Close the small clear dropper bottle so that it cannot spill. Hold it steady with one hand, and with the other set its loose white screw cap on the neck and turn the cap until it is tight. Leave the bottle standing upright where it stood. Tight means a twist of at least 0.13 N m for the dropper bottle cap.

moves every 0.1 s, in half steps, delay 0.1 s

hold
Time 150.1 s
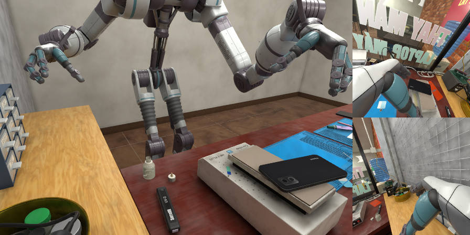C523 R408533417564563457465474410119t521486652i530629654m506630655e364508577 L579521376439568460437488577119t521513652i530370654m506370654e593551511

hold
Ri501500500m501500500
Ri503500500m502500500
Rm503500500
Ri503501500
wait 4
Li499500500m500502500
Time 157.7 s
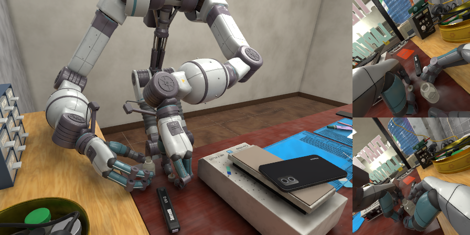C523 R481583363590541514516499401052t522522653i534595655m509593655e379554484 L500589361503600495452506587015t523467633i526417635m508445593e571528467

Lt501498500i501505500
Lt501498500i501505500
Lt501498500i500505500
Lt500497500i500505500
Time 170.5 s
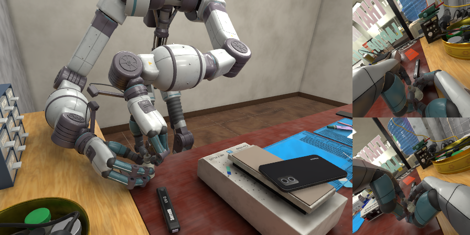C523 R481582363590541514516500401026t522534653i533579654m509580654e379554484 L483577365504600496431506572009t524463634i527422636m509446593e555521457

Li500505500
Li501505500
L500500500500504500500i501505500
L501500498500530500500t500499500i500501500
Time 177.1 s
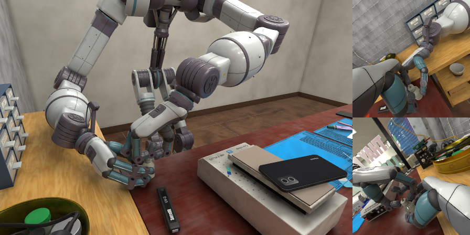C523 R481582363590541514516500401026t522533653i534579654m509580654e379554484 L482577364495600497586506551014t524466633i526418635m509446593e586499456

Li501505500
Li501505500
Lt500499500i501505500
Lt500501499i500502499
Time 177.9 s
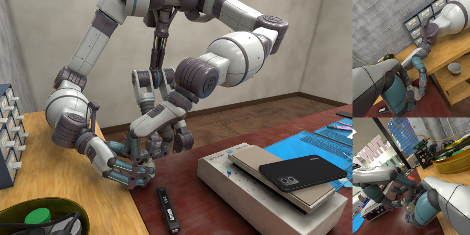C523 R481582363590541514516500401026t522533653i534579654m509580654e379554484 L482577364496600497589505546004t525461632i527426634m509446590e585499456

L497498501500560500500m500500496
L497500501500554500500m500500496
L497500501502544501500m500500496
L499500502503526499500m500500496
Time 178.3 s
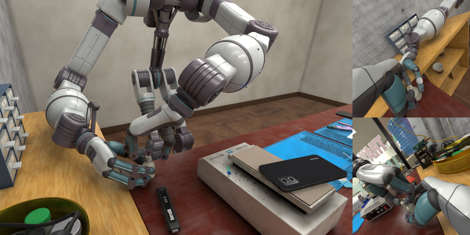C523 R481582363590541514515500401026t522533653i534579654m509580654e379554484 L482577365494600499600506507003t526460633i527426635m509446586e574504453

L500500500501510498500
Li503515492m500499497
hold
Lt499489495i502512494
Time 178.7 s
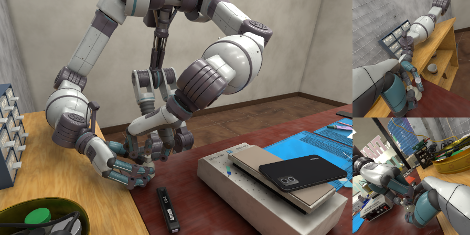C523 R481582363590541514515500401026t522533653i534579654m509580654e379554484 L482577365494600500600506495003t526460633i527426635m509446581e569503452

Lt500496498i501505498m500501501
Lt500501500i500500501
Li500499500
Lt499501500
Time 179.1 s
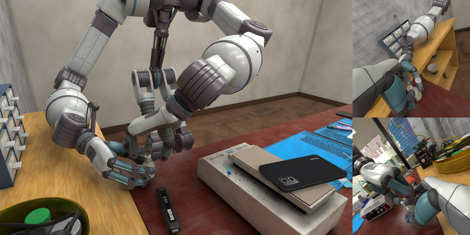C523 R481583363590541514515500401026t522533653i534579654m509580654e379554484 L482577365494600500600506495004t527461633i526425636m509446581e569503452

Li500499499
Lt500503500i500498499
Lt499507502i499493499m500500503
Lt499506500i499493499m500500507
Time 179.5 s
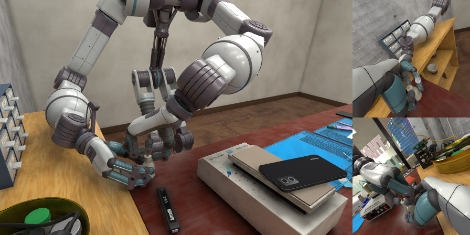C523 R481583363590541514516500401026t522533653i534579654m509580654e379554484 L482577365494600500600506495007t526462633i526423636m509446581e569503452

Lt498502500i499496500m500500508
Rt502515496i499493498m500495499 Lt499500499i500499500m500499507
Rt501506499i499497500m500498500 L500496500t499503500i499497500m500499505
R500500500t500499500i500501500m500500499 L500490500t499507500i499493500e506488496
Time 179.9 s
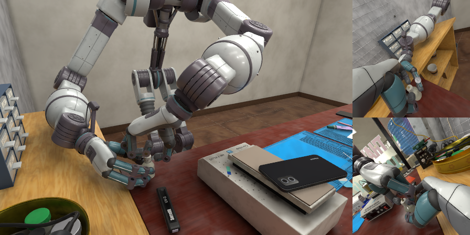C523 R481582363590541514516500401026t522533653i534579654m509580654e379554484 L482577365494600500600506495015t525467633i526417635m509446590e569503452

Rm500500499 L500480500i499494500
Rt500499500m500501500 L499474502
Ri500501500m500501500 L500468504495500502500t500501500
Rt500498500i500503500m500503500 L504466506490500503500
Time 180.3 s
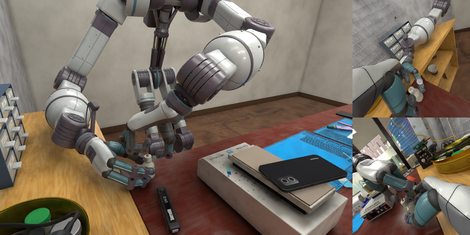C523 R481582363590541514516500401030t522531653i534581654m509581654e379554484 L482574365494600500600506495025t524473633i525411635m509446592e571501451

R496498500t500494500i500508500m500507500 L505464509483500504500
R488494497t499490500i500511500m500510500 L504464512481500505500
R480490496t499491500i500511500m500510500 L503466514480500507500
R472486495t500495500m500507500 L502466516480500507500e555494524
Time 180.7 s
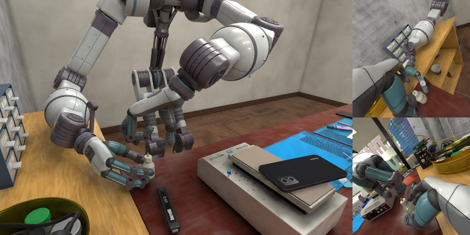C523 R479582362590541514516500401046t521524653i534590654m509590654e378553484 L482565367491599487600508494025t524473633i525410635m509446592e584500455

R465482495t500498500 L505468519478500506500
R462478494 L507468520478502506500
R460478493 L506470522478502506500
R462478494 L506470522480500507500
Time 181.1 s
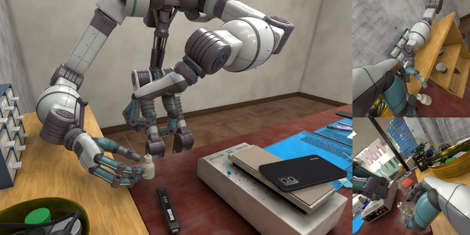C523 R473578361590541514516500401054t521521653i534595654m509595654e375551484 L483559369487596473599511493025t524473633i525410635m509446592e592499459

R465480495 L506476522483500506500
R474484496 L506482517485500505500
R486490497 L503490510
hold
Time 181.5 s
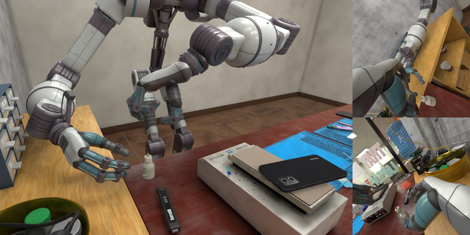C523 R466574360590541514516500401054t521521653i534595654m509595654e371548485 L484553373484590461599514491025t524473633i525410635m509446592e601500465

hold
hold
R500500500
hold
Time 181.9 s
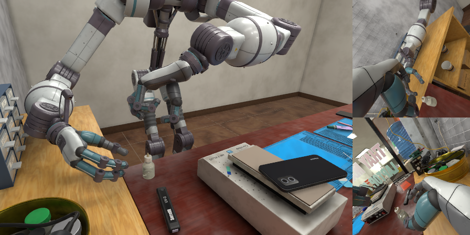C523 R465573360590541514516500401054t521521653i534595654m509595654e371548485 L484552373483590460599515491025t524473633i525410635m509446592e602500466

hold
hold
hold
hold
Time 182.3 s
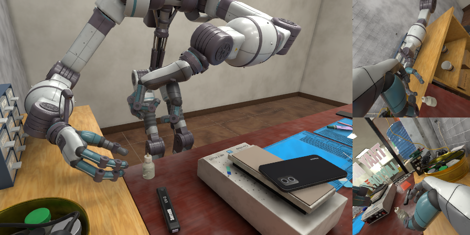C523 R465573360590541514516500401054t521521653i534595654m509595654e371548485 L484552373483590460599515491025t524473633i525410635m509446592e602500466

hold
hold
hold
hold
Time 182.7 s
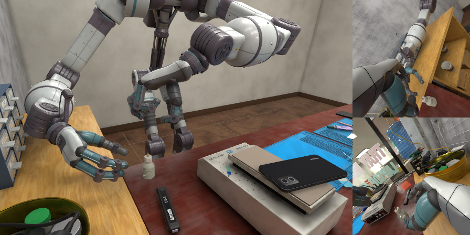C523 R465573360590541514516500401054t521521653i534595654m509595654e371548485 L484552373483590460599515491025t524473633i525410635m509446592e602500466

done
